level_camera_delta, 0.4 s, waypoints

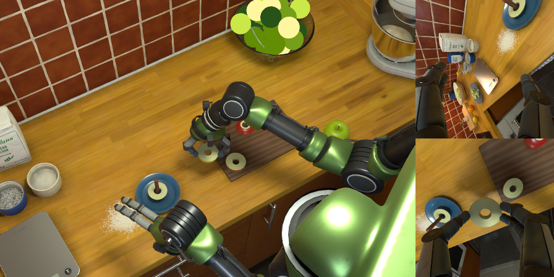R 16 1313 757, 1 100 0, 99 -1 15, 51, tips 0 -34 145, 12 34 147, -12 33 147. L -142 1228 505, -63 62 46, 50 78 -37, 126, tips 0 75 145, 12 -74 147, -12 -74 147. Camera 1443, 1 85 52, 100 -1 0

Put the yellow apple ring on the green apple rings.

R359507428500500501485t500508499i500492499m500492499 L499500500i500500500m500500500
